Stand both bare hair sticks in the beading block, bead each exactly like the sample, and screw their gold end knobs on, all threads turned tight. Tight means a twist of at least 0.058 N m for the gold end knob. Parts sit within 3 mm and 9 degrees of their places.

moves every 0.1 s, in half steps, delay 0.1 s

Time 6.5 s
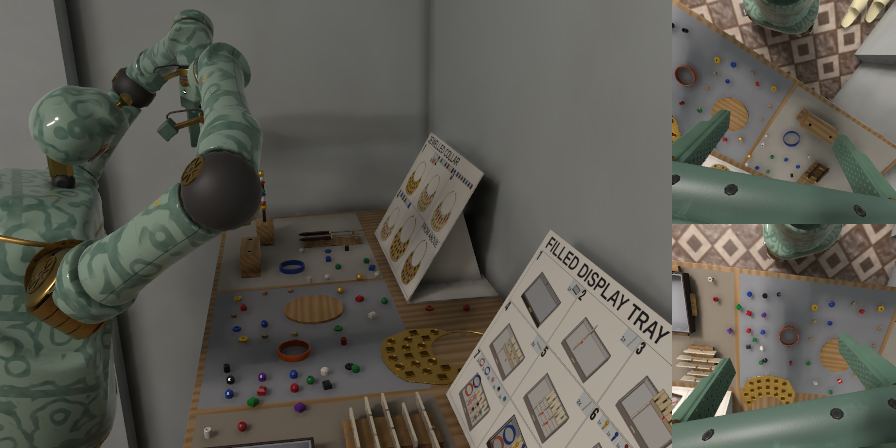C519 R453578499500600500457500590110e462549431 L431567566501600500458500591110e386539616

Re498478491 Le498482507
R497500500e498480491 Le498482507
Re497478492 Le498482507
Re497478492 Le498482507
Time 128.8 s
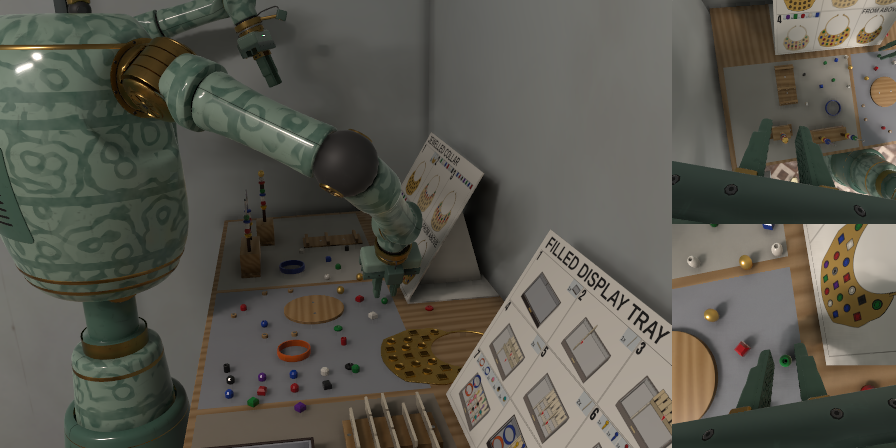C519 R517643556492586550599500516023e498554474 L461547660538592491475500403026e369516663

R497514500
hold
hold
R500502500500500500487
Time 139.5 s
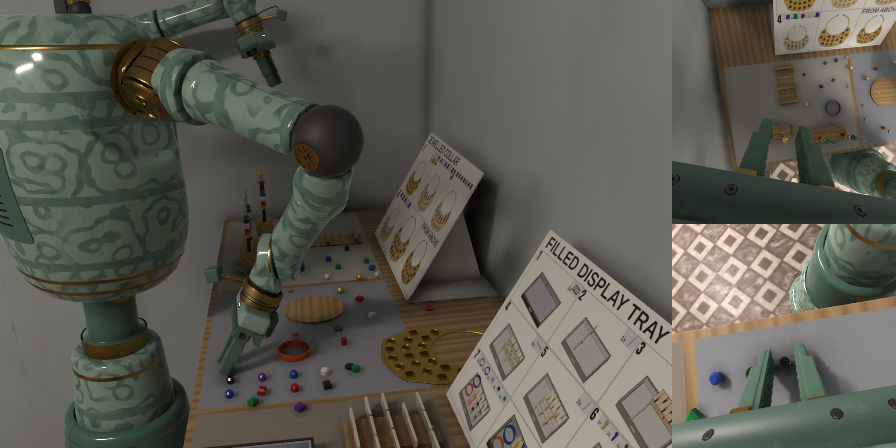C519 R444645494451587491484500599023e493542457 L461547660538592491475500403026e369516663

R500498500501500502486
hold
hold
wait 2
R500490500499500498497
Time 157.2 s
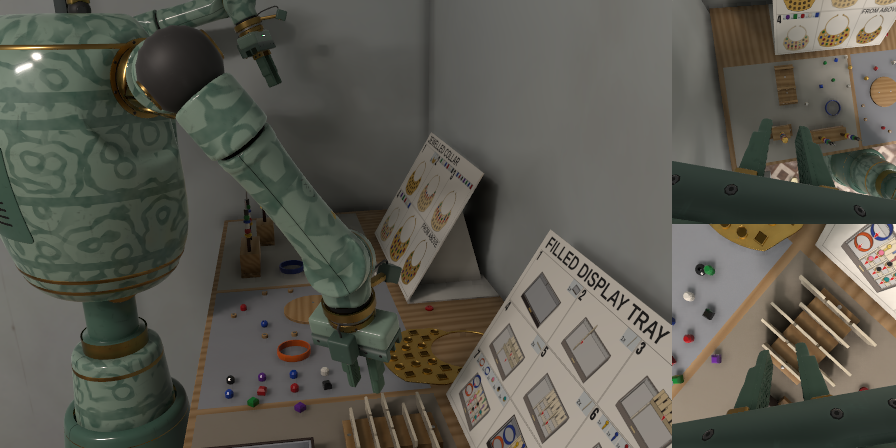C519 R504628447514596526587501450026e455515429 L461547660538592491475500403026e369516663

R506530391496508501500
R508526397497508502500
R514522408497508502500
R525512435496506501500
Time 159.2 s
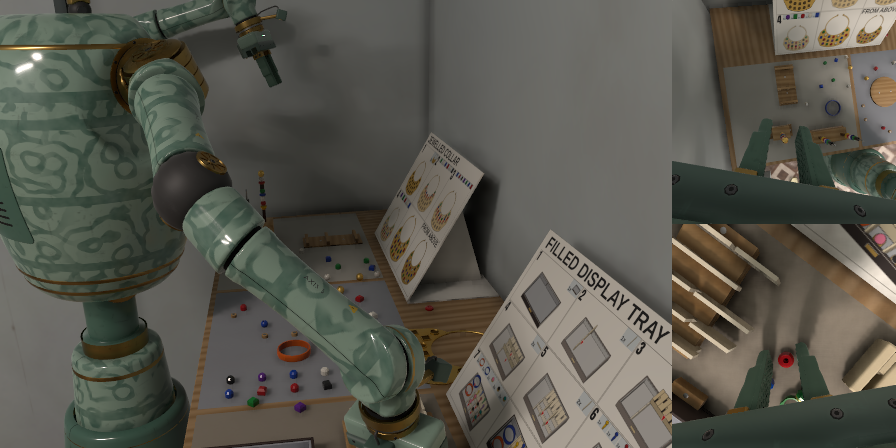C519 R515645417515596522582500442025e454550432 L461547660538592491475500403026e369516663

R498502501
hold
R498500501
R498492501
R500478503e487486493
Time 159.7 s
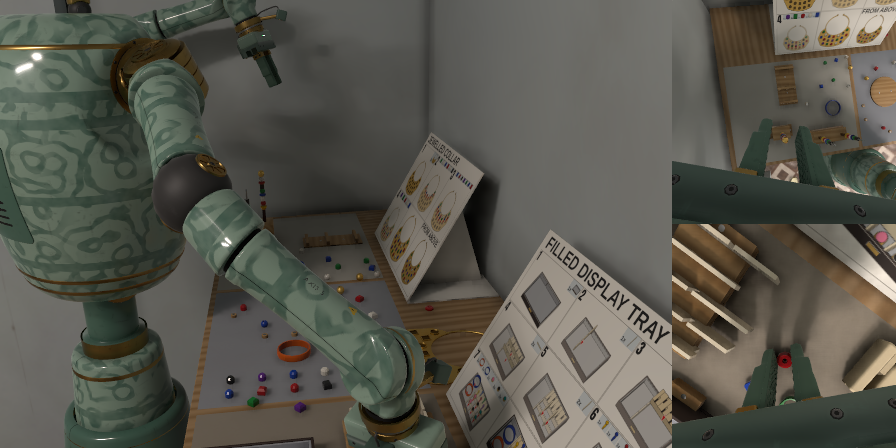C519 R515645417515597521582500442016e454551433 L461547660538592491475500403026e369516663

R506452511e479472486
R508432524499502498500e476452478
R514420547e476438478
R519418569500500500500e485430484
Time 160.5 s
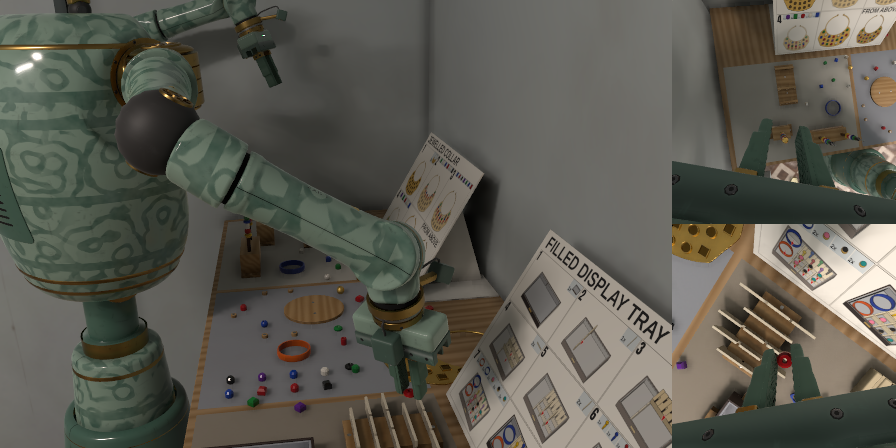C519 R519620443515597520581500442016e448529427 L461547660538592491475500403026e369516663

R495470621e508480501
R492472620e515490503
R491474621e525496506
R491474621
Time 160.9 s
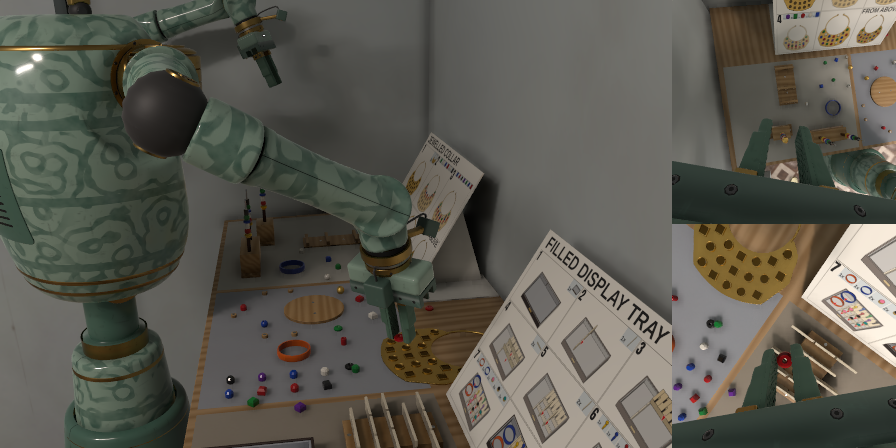C519 R517615465515597520581500442016e450526427 L461547660538592491475500403026e369516663

R492474620502500499500
R488476618
R487476619
R484476619e566514529
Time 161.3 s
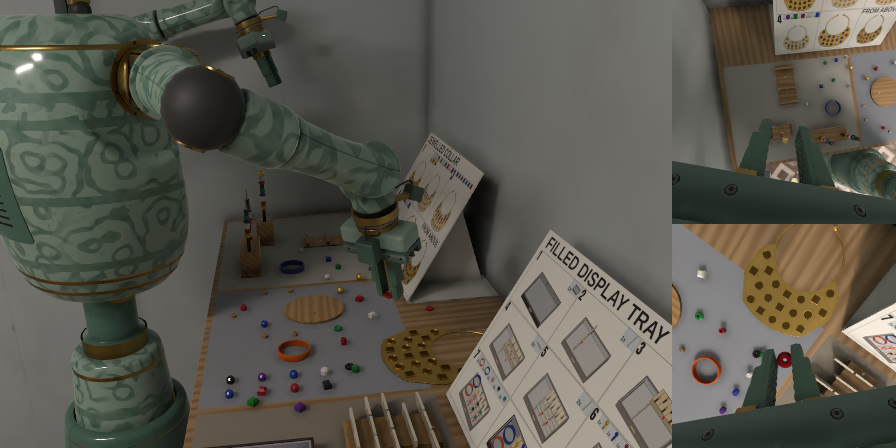C519 R515610490515597520581499442016e460526430 L461547660538592491475501403026e369516663

R478476618
R470480615
R461482612
R452484611
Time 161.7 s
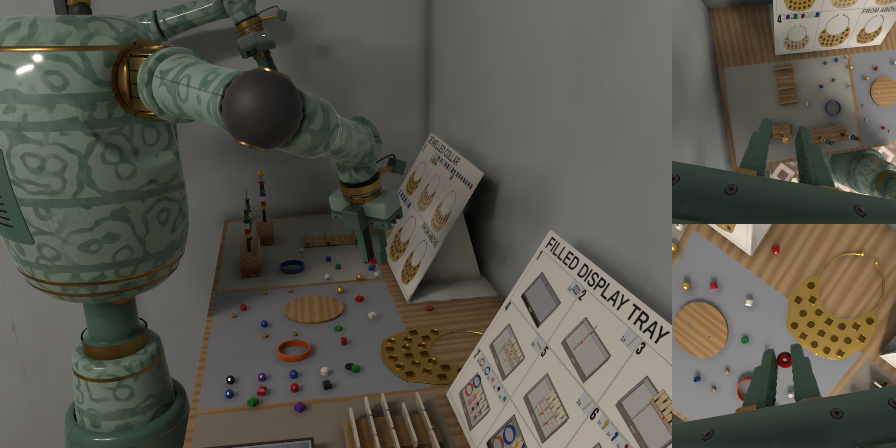C519 R510605515515597520581499442016e475528438 L461547660538592491475500403026e370516663

R441484607503498500500
R435488602501494502500
R430490598501488502500e577500595
R426490596501484502500e573496606
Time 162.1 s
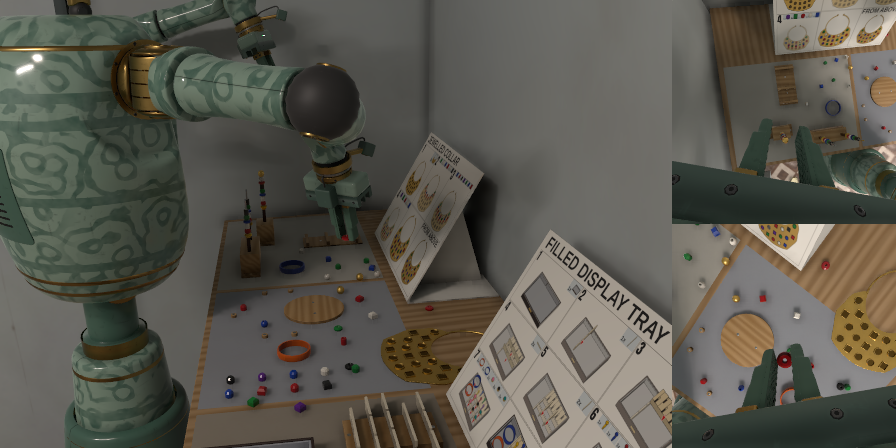C519 R498602537515597521583500444016e492529453 L461547660538592491475501403026e370516663

R421490594501478502500e564498620
R419494594500474500500e557500631
R419494594501472502500e545494635
R420492593501472502500
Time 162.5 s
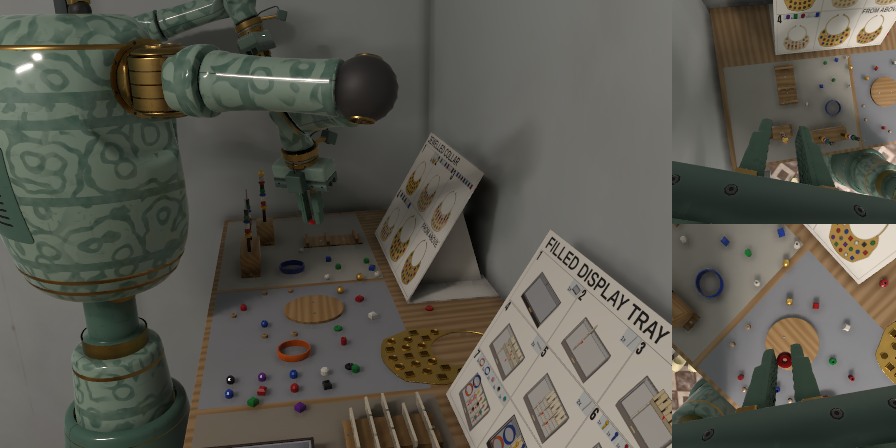C519 R482601558511597523591499458016e506528479 L461547660538592491475501403026e369516663

R421490594503470500500
R420492593501470502500
R420492593500472500500
R420492593500476500500e478498631
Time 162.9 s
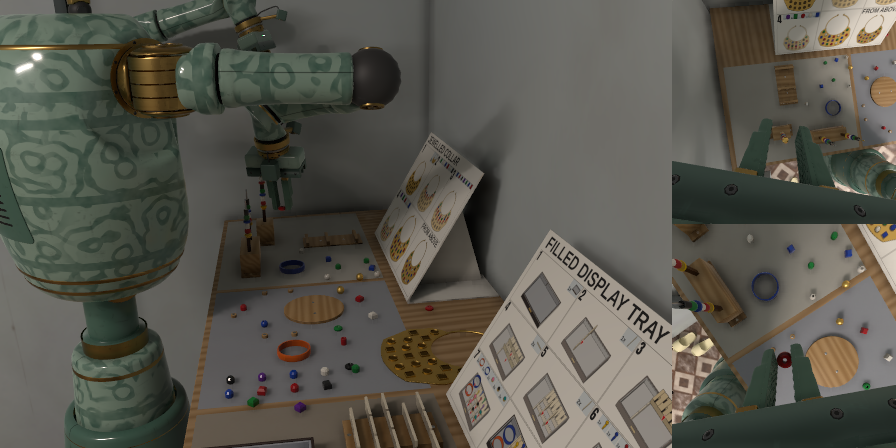C519 R465599577506597525597500478016e510528508 L461547660538592491475501403026e369516663

R422492589501482502500e466496623
R426490584503486500500e463504605
R438490564e463508582
R451494541501498502500e470502559
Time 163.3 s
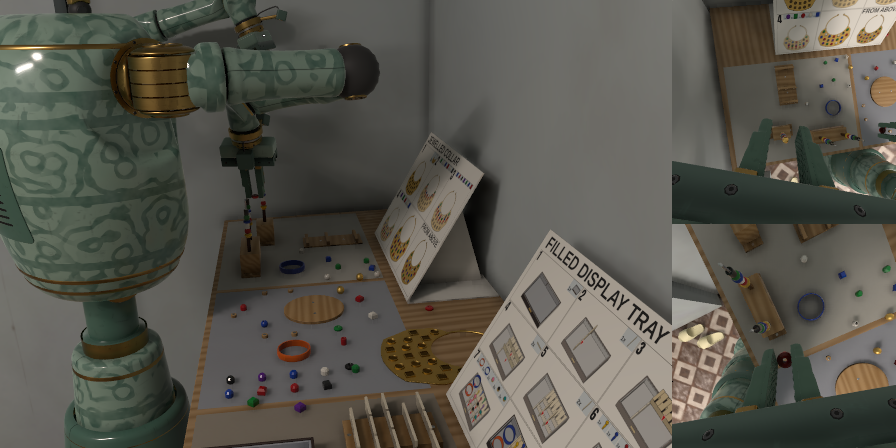C519 R449598595503597525600499490016e504528535 L461547660538592491475500403026e369516663

R470504521e483506531
R485512507
hold
hold
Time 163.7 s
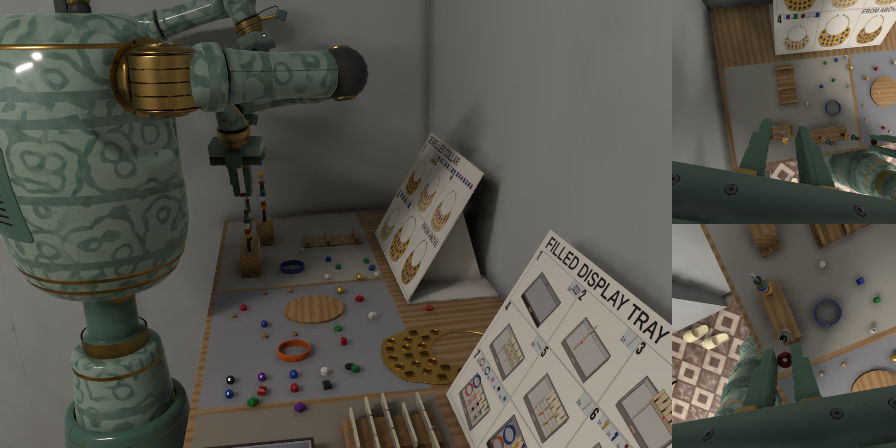C519 R443599599503597525600500490016e499530543 L461547660538592491475500403026e369516663

hold
R500500500
hold
R502500509
R501502517
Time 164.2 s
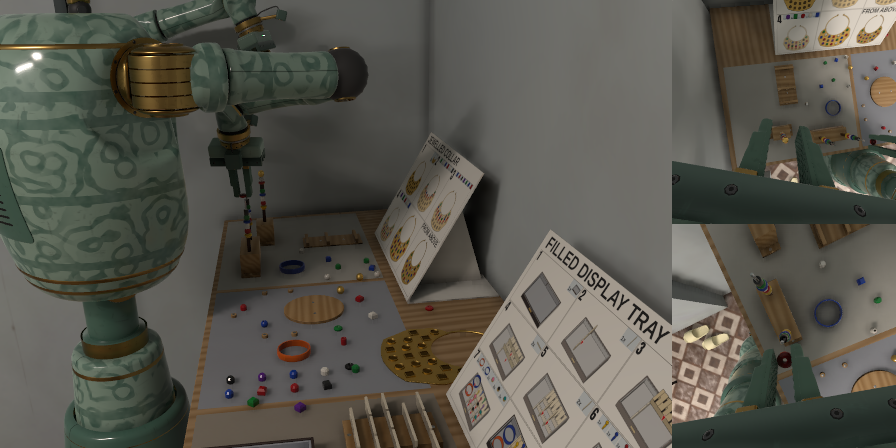C519 R443599600502597526600500490016e499530543 L461547660538592491475500403026e369516663

R500502520
R501504517
R502506509
R501510502
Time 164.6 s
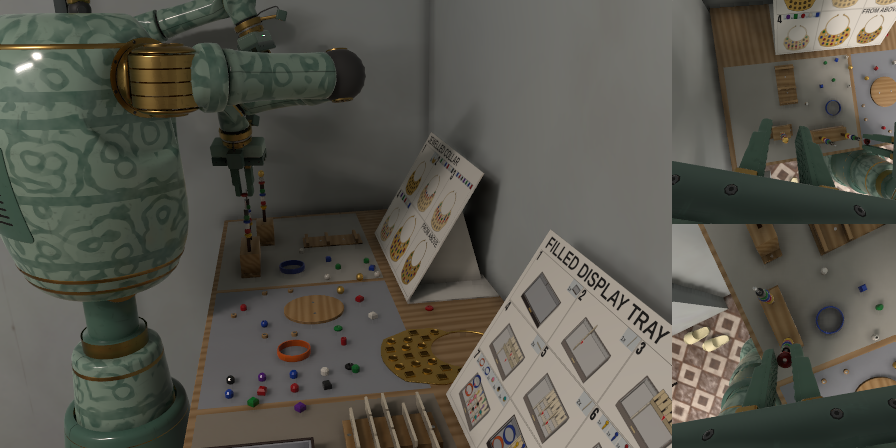C519 R444600604502597526600500490016e498531545 L461547660538592491475500403026e369516663

R499520498
R499528498
R500528500
R500524500500500500510
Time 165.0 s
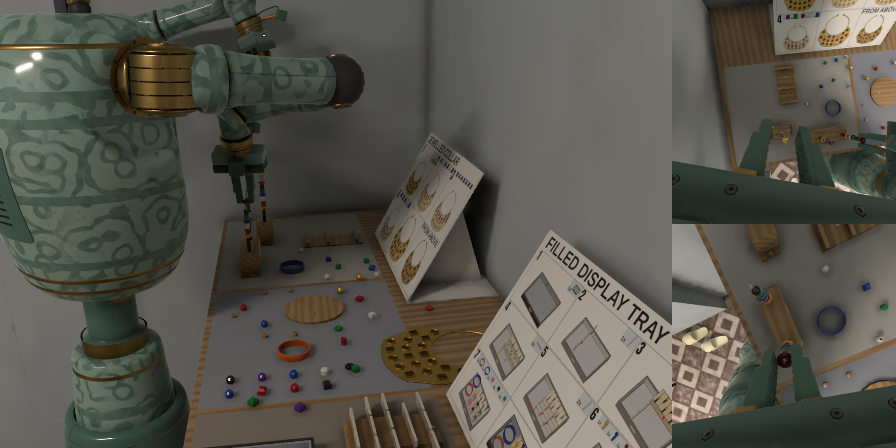C519 R444605604502597526600500490016e498534545 L461547660538592491475500403026e369516663

hold
R499504498
hold
hold
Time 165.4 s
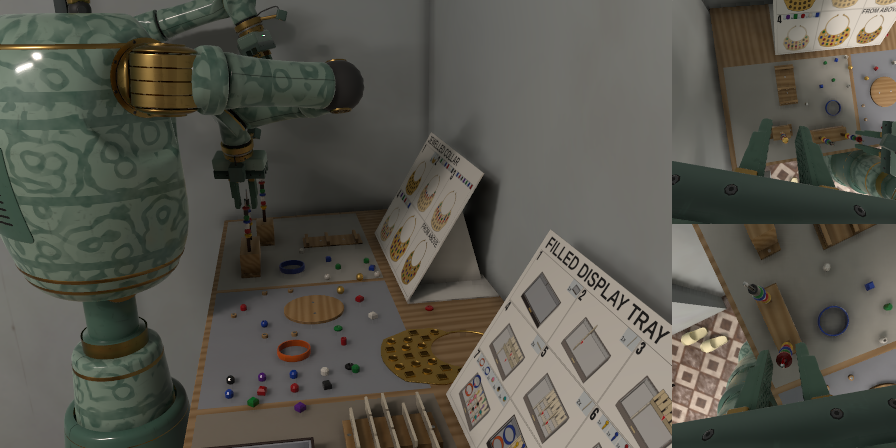C519 R444607604502597526600500490026e497535545 L461547660538592491475500403026e369516663

hold
R500496490
R498490478
R499482463502500499500
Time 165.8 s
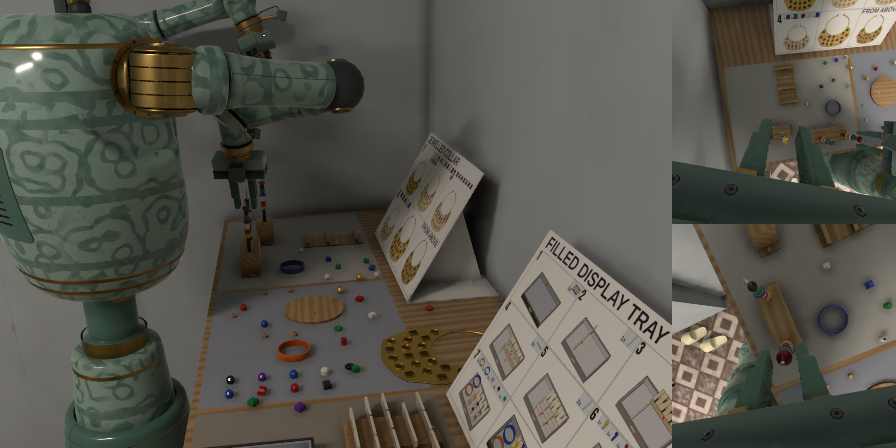C519 R444607602502597526600500490026e498535545 L461547660538592491475500403026e369516663

R505478451503502500500
R522484444504504499500
R543494441504508499500
R561504435507514499500
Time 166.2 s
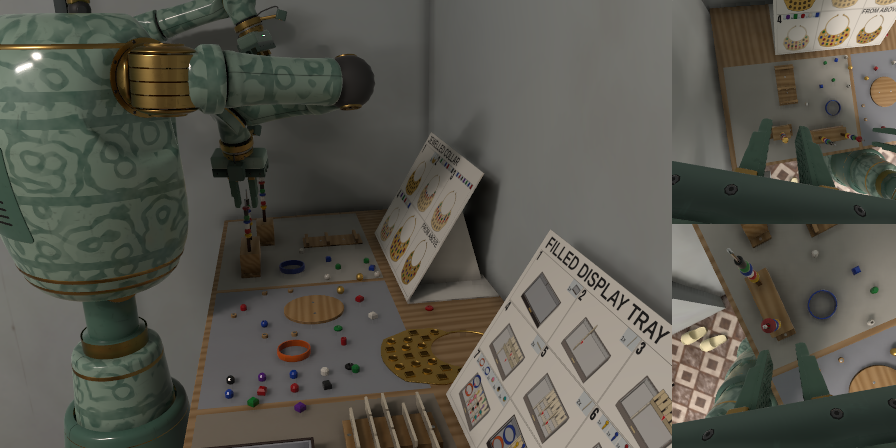C519 R448603591504596528599500487026e504533534 L461547660538592490475500403026e369516663

R574508429507516499500
R583510428509518498500e529496375
R586512428508520497500e519498371
R587514429509522495500e506502365
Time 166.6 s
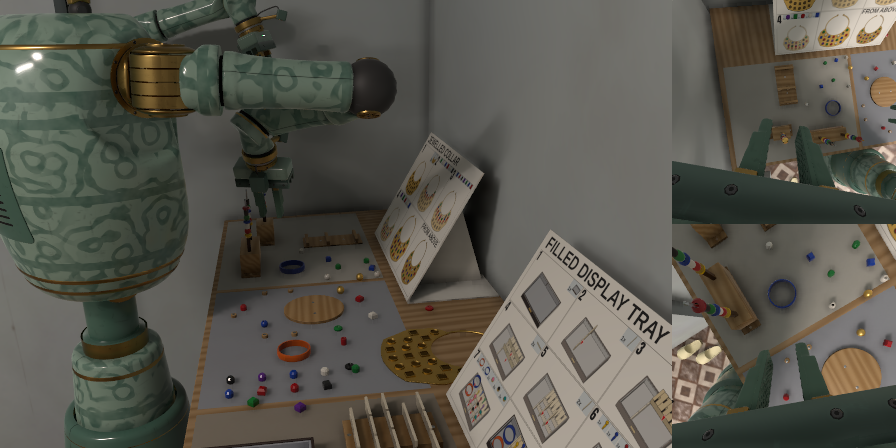C519 R463605578508594533597500476026e509533515 L461547660538592491475500403026e369516663

R587516429509522495500e496500361
R588516431509522495500e482500367
R588516431509522495500e471496373
R589518433509522495500e463496384
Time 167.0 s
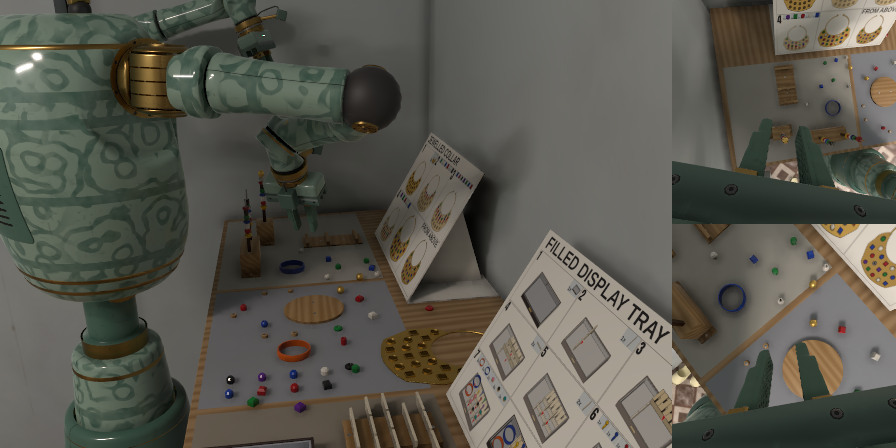C519 R482608563516591538592500461026e508533486 L461547660538592491475500403026e369516663

R591520434509520495500e458492398
R594522439508520494500
R597526445508518494500
R598536454506514495500
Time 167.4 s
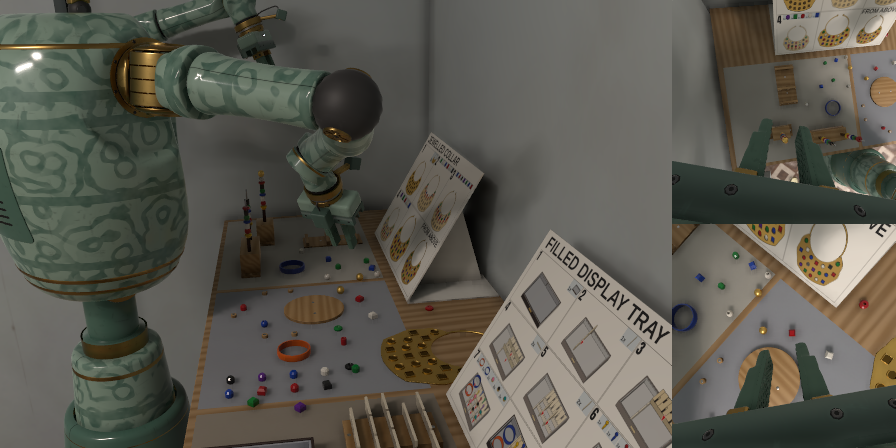C519 R501613550525588541585500448026e500532465 L461547660538592491475500403026e369516663

R600540465505512496500
R599546481
R596552493
R592558504
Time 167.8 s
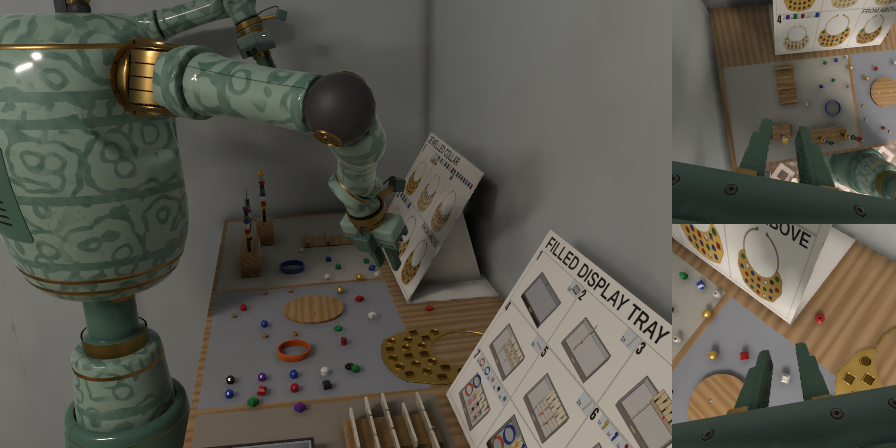C519 R522622543529586541582500443026e497532461 L461547660538592491475501403026e369516663

R586560509
R570558514e530520568
R548552516497502500500e523518558
R524538512e512518539
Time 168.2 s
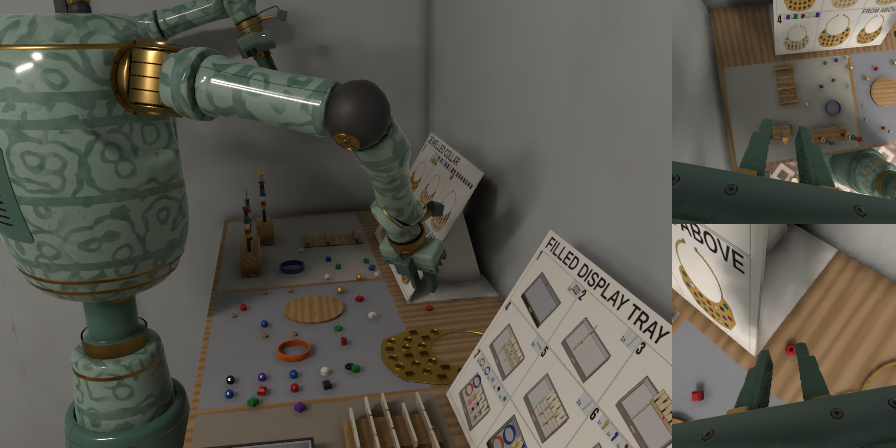C519 R539635545529586541582500442026e503536472 L461547660538592491475501403026e369516663

R505528503
R498514501
hold
R500500500500500500500
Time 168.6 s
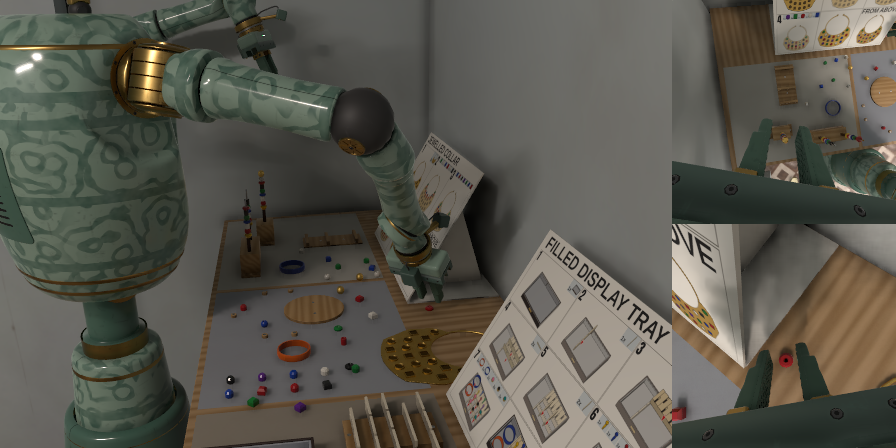C519 R541640547529587540581500442026e505539478 L461547660538592491475500403026e369516663

hold
hold
R498504501
R498510501
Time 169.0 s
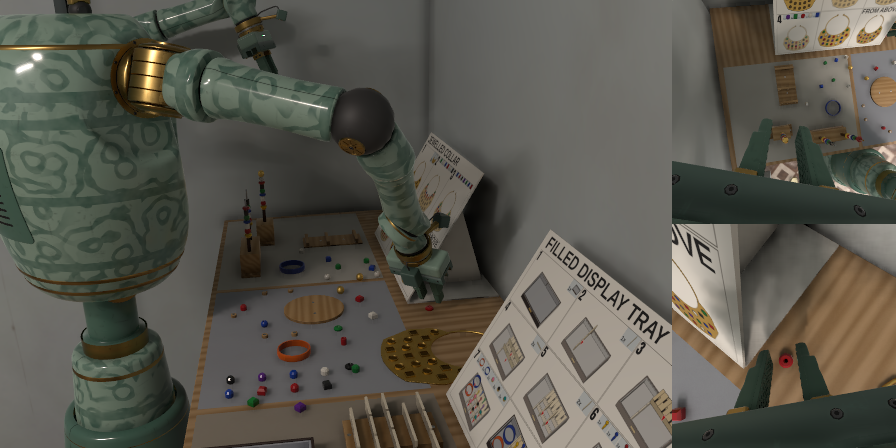C519 R541640547529587540581500442026e505539478 L461547660538592491475500403026e369516663

R498516501
R498520501
R500518500
R500512500500500500487
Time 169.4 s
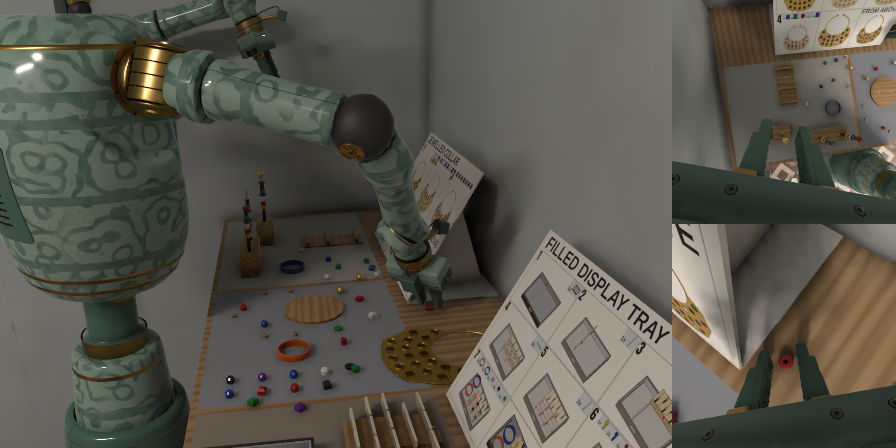C519 R541644547529587540581500442026e505542480 L461547660538592491475500403026e369516663

hold
hold
R500500500
R500498500
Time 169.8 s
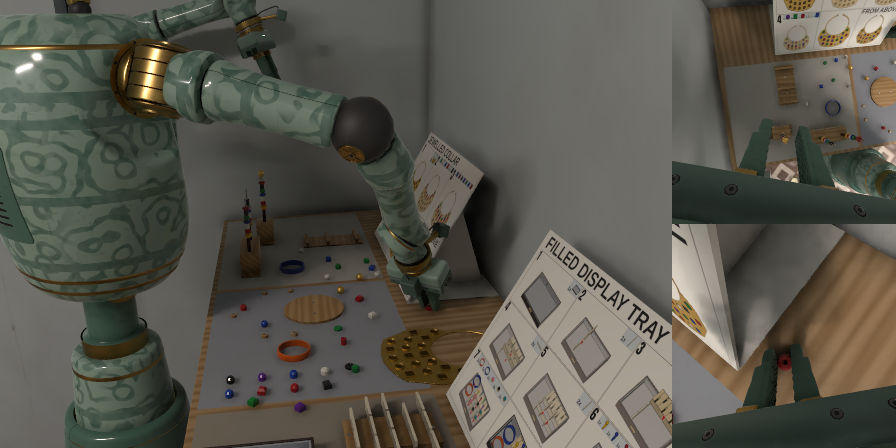C519 R541645547529587540581500442015e505543480 L461547660538592491475500403026e369516663

R500490500
R499480498
R491462495502500499500
R477448490
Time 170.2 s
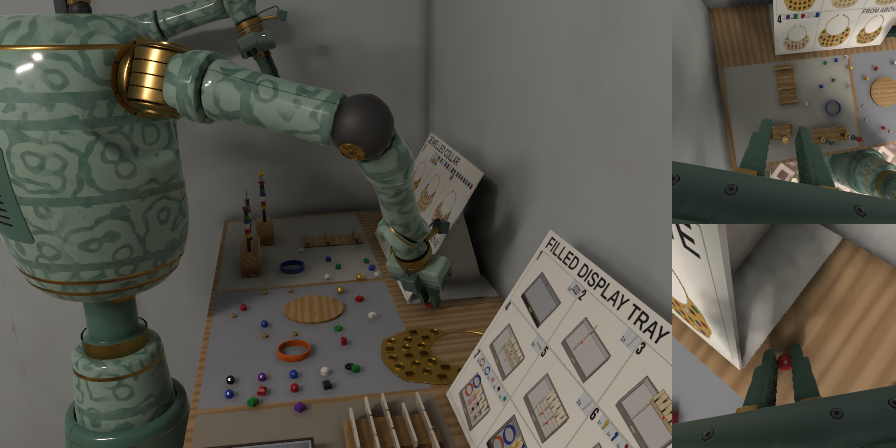C519 R541642547529587540581500442015e505542479 L461547660538592491475500403026e369516663

R455438487502500499500
R431438490
R417438494
R409440497
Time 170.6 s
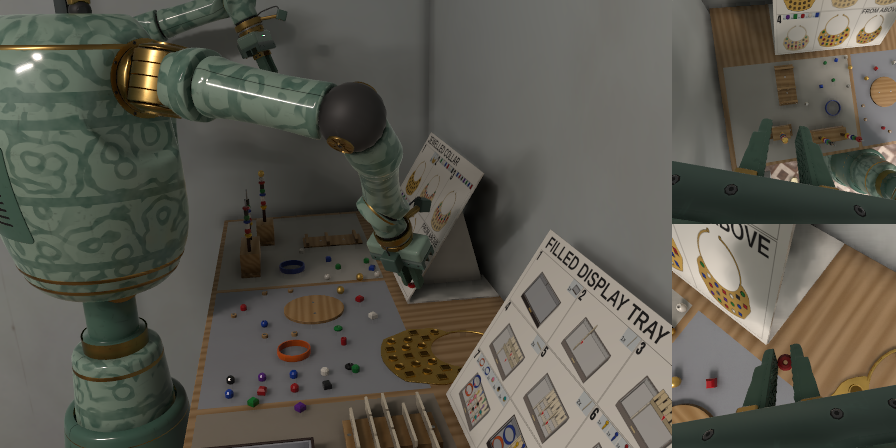C519 R530630544530586541581500442015e501536468 L461547660538592490475500403026e369516663

R406446510501494502500
R406450526501486502500
R406456543500478500500e509490511
R410462557500470500500
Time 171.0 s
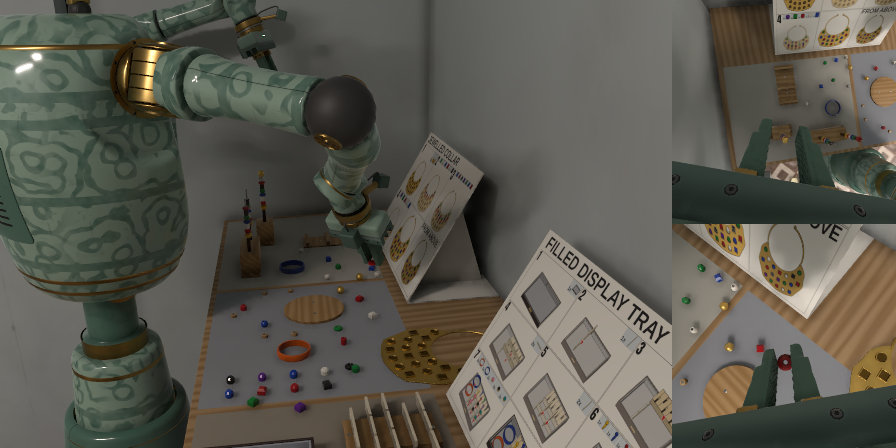C519 R510618547527586543585500447015e497533461 L461547660538592491475500403026e369516663

R416466568500464500500
R418472574500460503500
R423474580500458503500
R427476585500456500500e535496587
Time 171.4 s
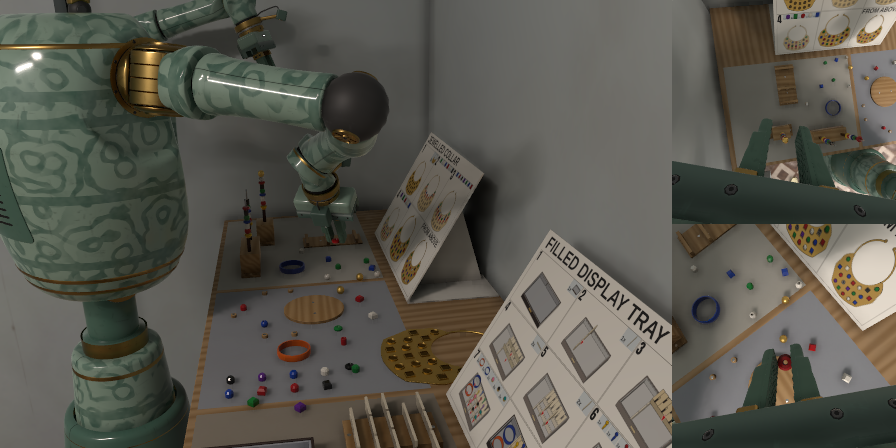C519 R493612562515586548596500471015e502533470 L461547660538592491475500403026e369516663

R428478584500454500500
R428476584500452500500
R427476582500452503500
R428476584501452502500e511480605
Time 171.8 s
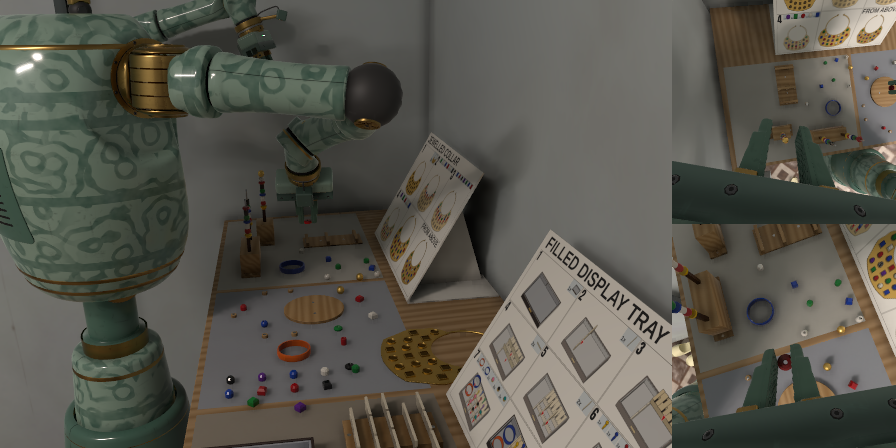C519 R478607580498587550600499504015e509532489 L461547660538592491475500403026e369516663

R430476583500452500500
R429476581500454500500
R429474581501458502500
R430474580501460502500
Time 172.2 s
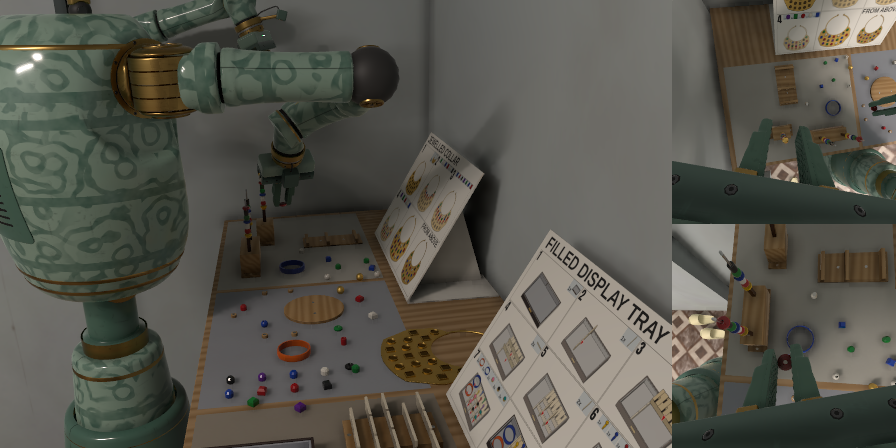C519 R463602598481587546593500538015e510528512 L461547660538592491475500403026e369516663

R434476577500464500500e472478601
R438480574502468499500
R447484562503476500500
R457490546501484502500
